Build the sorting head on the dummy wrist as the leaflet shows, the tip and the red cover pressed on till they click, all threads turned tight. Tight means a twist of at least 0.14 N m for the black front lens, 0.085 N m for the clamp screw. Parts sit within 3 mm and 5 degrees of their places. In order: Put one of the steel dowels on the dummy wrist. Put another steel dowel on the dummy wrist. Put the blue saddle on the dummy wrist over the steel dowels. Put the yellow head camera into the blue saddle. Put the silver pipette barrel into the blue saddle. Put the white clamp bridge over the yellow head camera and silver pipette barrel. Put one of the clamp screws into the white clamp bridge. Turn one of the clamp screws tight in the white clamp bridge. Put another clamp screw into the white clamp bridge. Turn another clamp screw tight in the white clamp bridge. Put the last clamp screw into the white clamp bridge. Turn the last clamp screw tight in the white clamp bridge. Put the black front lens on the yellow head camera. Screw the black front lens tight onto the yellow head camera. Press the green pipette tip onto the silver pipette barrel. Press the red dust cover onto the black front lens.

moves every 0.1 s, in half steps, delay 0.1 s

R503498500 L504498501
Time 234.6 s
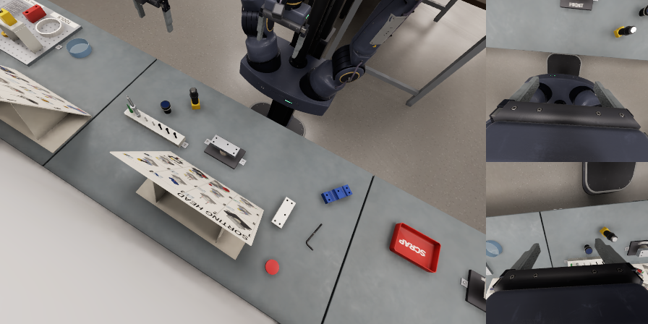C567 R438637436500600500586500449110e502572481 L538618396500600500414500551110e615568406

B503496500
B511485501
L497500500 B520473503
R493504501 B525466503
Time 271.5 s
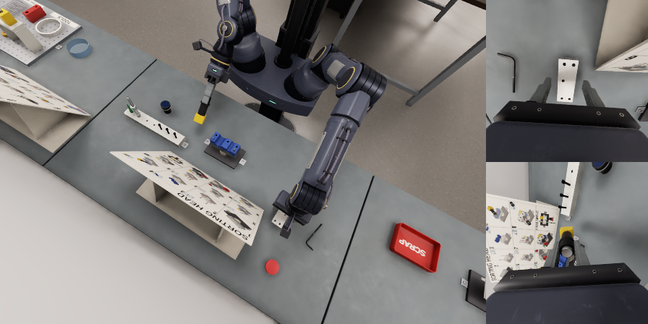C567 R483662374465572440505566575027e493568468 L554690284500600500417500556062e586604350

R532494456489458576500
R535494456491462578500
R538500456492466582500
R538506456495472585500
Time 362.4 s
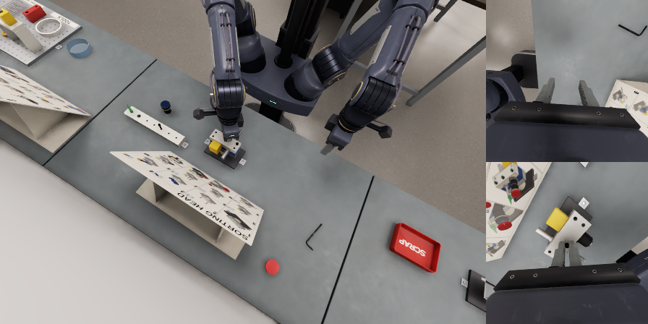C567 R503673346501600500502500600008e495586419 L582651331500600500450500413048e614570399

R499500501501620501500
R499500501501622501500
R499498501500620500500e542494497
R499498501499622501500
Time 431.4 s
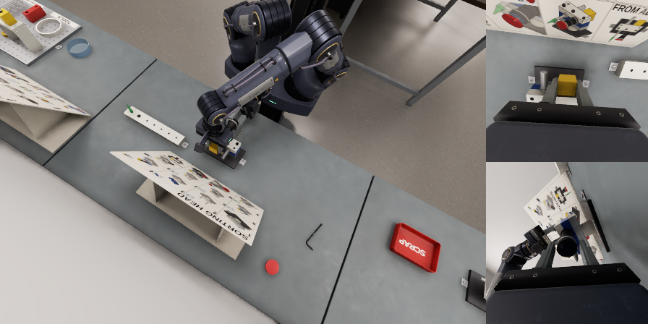C567 R507679365450500413535591480047e531602404 L493680339499600500413499550033e556592376

R499500501
hold
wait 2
R500498503524498541500e533496512
R500498503549498585500
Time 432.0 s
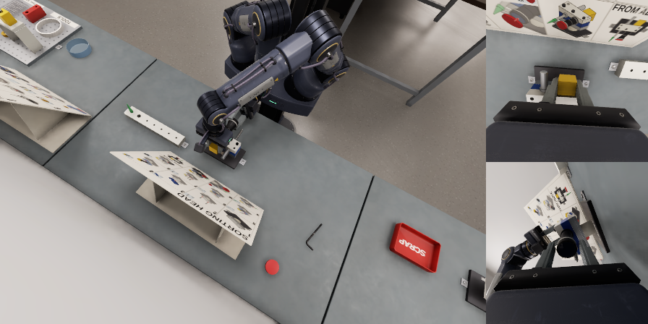C567 R507679365450500413535591480047e531602404 L493680339499600500413499550033e556592376

R503496503559500603500
R501498501557502599500
R501498501560500601500
R500500503560500601500
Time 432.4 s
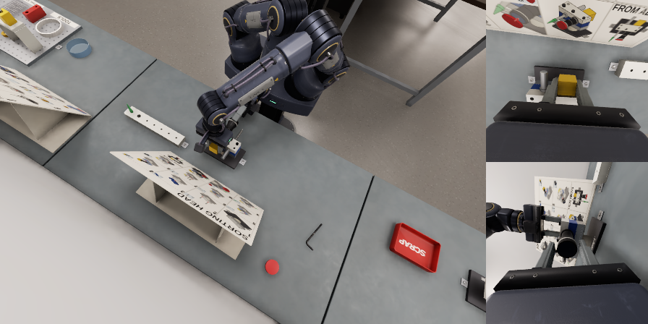C567 R507679365451500413470594517047e544602409 L493680339499600500413499550033e556592376

R500500503559500603500
R501498501559500603500
R501498501560500601500e560514536
R503498503559500600500
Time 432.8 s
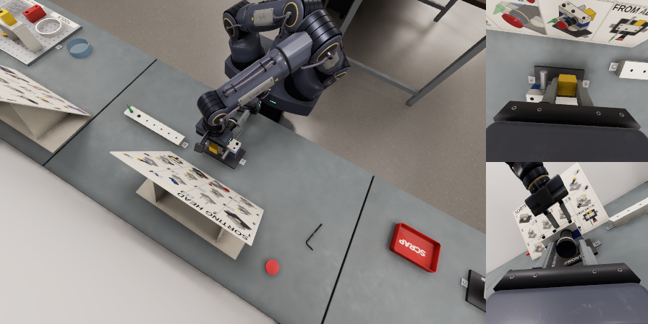C567 R507679365451500413415523548047e559604417 L493680339499600500413499550033e556592376

R503498503559500603500
R500500503557500599500
R500500503559500600500
R500498503560500601500e550530541
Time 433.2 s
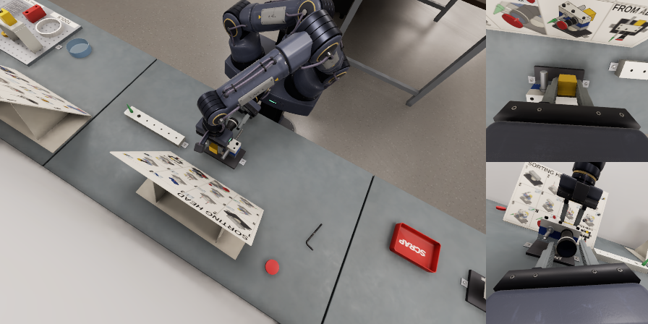C567 R507679365451500413430440539047e570609425 L493680339499600500413499550033e556592376

R501498501559500600500
R501498501559500603500
R501498501559500600500
R501498501556500594460e530528529
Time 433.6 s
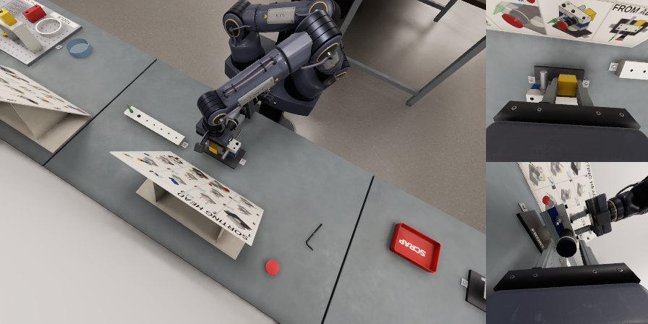C567 R507679365451500413494400503047e580616434 L493680339499600500413499550033e556592376

R500500503536500561460
R500500503513500521460
R501498501501500504460
hold
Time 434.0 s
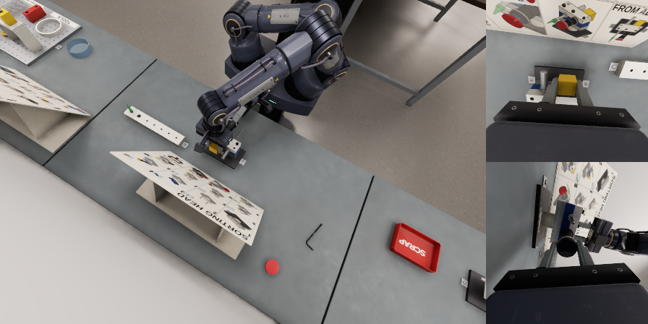C567 R507679365451501413530406482036e582619436 L493680339499600500413499550033e556592376

hold
hold
hold
R500498503474500458500
R500498503451500415500
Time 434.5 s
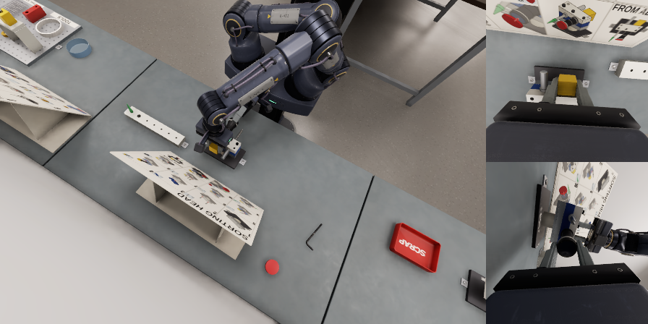C567 R507679365451501413527405484036e580617434 L493680339499600500413499550033e556592376

R501498501441500400500
R501498501440500399500
R500498500440500399500
R499498501440502399500e452474464
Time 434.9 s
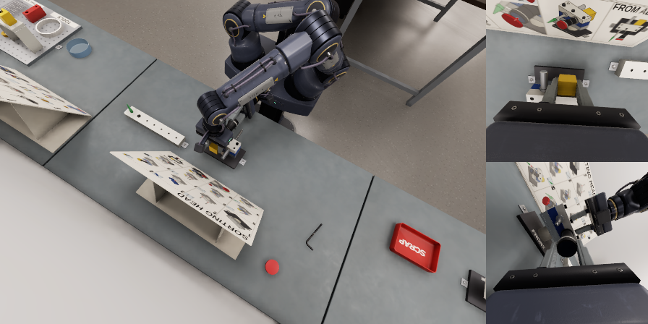C567 R507679365451501413455414525036e570609425 L493680339499600500413499550033e556592376

R500498503441502400500
R500498503440502399500
R499498501440502399500
R499498501440500399500
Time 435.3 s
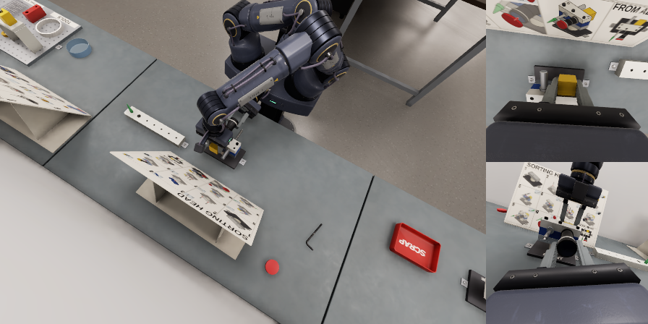C567 R507679365451500413414483548036e559604418 L493680339499600501413499550033e556592376

R499498501440500399500
R500498503441502397500
R500498503441502397500e445490474
R499500501441500400500
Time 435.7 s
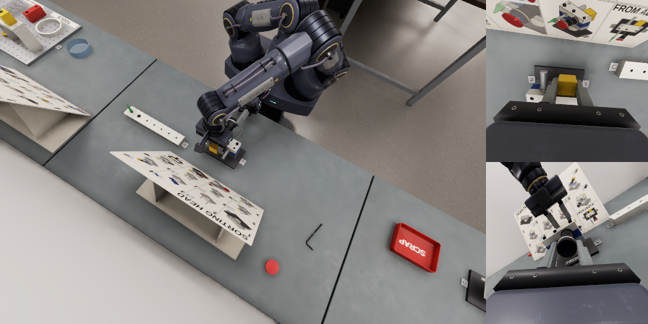C567 R507679365451500413434565537036e547602411 L493680339499600501413499549033e556592376

R499500501441500400500
R499500501441500397500
R499500501443500399500
R499500501446500404512e450502482
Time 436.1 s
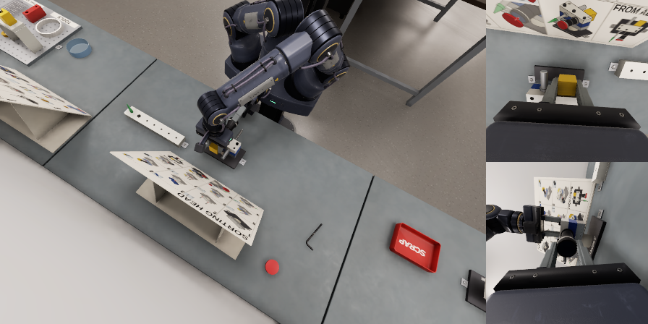C567 R507679365451500413500600500036e534602405 L493680339499600500413499549033e556592376

R499500501467500442500
R499500501487500479500
R499500501499500496500
hold
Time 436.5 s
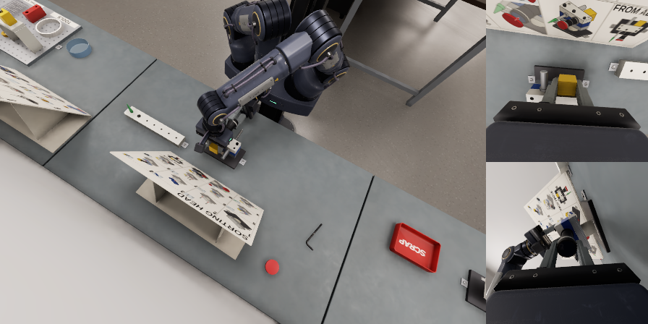C567 R507679365451500413536591480040e530602403 L493680339499600500413499549033e556592376

hold
hold
hold
hold
R501498501524500544500
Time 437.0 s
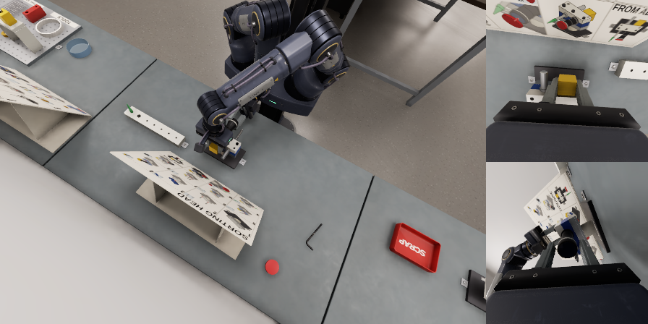C567 R507679365451500413536591480048e530602404 L493680339499600500413499550033e556592376

R501498501549500585500
R503498503559500600500e570498529
R501500504560500601500
R501500501559500603500
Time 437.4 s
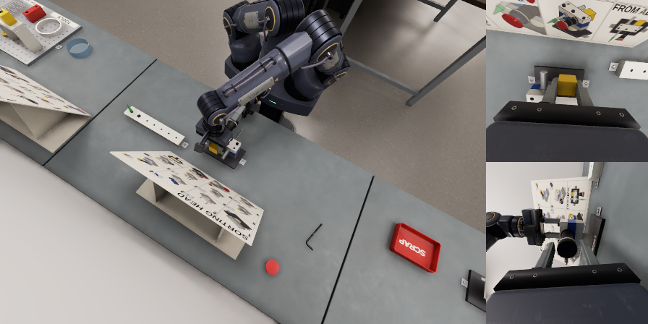C567 R507679365451500413470594517048e543601409 L493680339499600500413499550033e556592376

R501498501559500603500
R501498501559500603500
R500498503560500601500
R500498503560500601500
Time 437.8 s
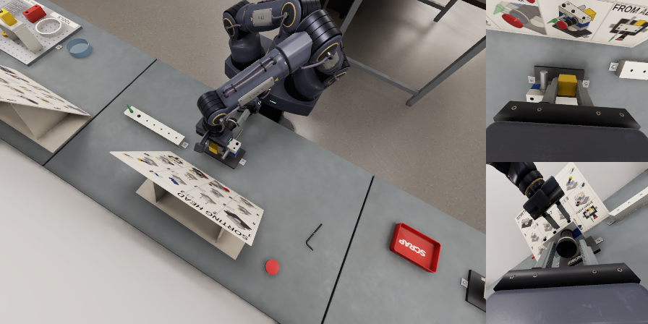C567 R507679365451500413422544544048e552603414 L493680339499600500413499550033e556592376

R500500503559500603500e562520536
R501500501559500603500
R501498501559500603500
R501498501559500600500
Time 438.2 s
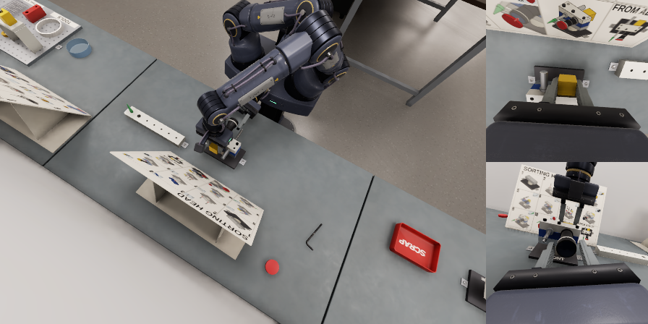C567 R507679365451500413424450542048e567608423 L493680339499600500413499550033e556592376

R503500503560500601500
R503500503559500600500
R500498503559500603500e550538541
R500498503559500603500
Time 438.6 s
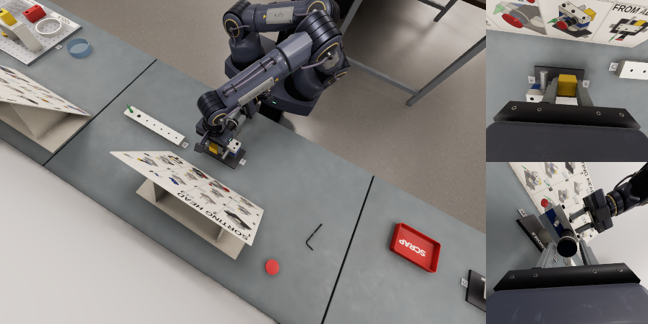C567 R507679365451501413485401508048e577615431 L493680339499600500413499550033e556592376

R501498501554500593460e531530531
R501498501536500561460
R500500503514500523460
R500498503
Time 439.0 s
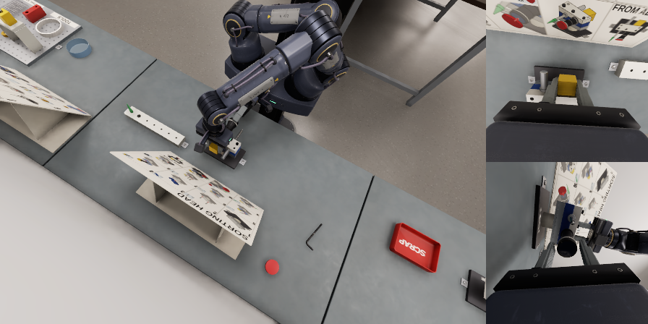C567 R507679365451501413530406482037e582619436 L493680339499600500413499550033e556592376

R500498503499500499463
hold
hold
hold
R501498501476500459500
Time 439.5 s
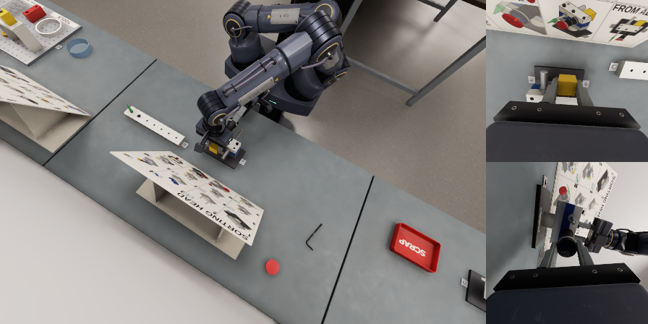C567 R507679365451501413529406483036e582619436 L493680339499600500413499550033e556592376

R501498501451500418500
R500498500440500399500
R499498501441500400500
R499498501441502400500
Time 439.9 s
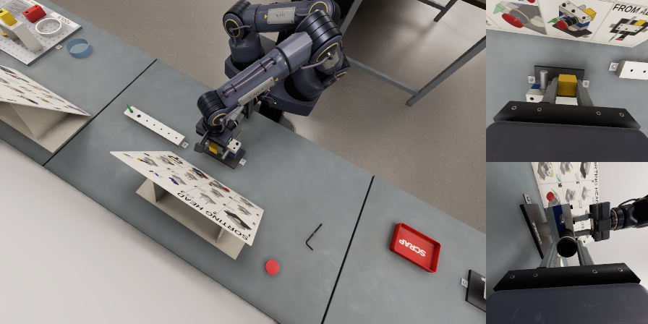C567 R507679365451501413481402510036e575613430 L493680339499600500413499550033e556592376

R500498503441502400500e453474465
R500498503440502396500
R499498501441500400500
R499498501441500400500
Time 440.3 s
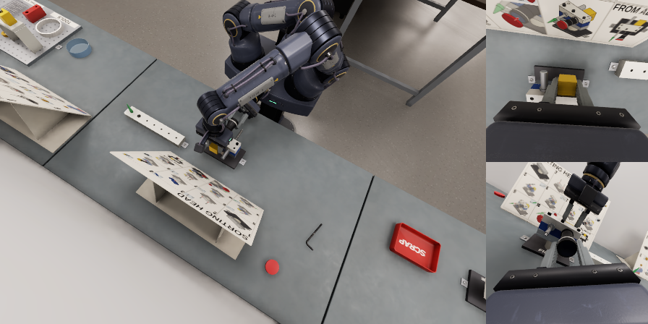C567 R507679365451501413419463545036e562605419 L493680339499600500413499550033e556592376

R500498500440502399500
R499498501440502399500
R499498501443502401500e446490472
R499500501441500400500
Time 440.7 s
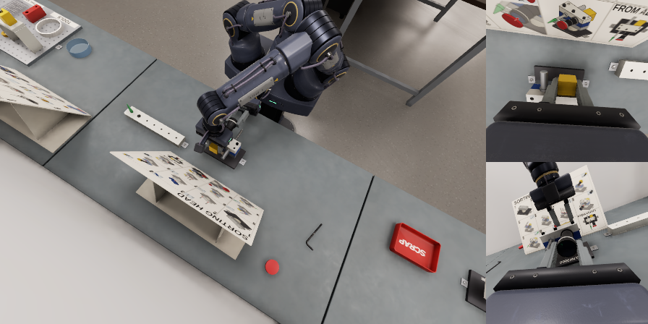C567 R507679365451500413423546543036e550602412 L493680339499600500413499549033e556592376

R499500501441500397500
R499500501441502397500
R499500501443502399500
R499500501441500400500
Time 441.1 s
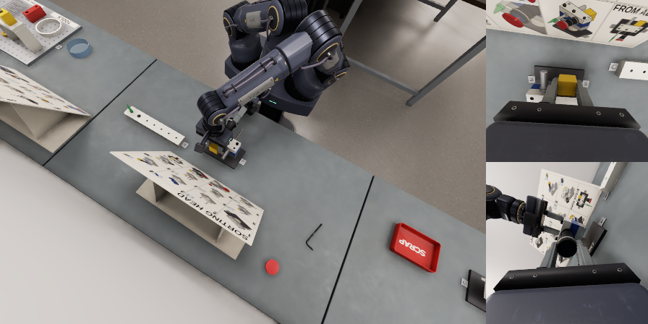C567 R507679365451500413482598510036e537601406 L493680339499600500413499549033e556592376

R499500501446500407512e456504482
R499498501466502441500
R499498501487502476500
hold
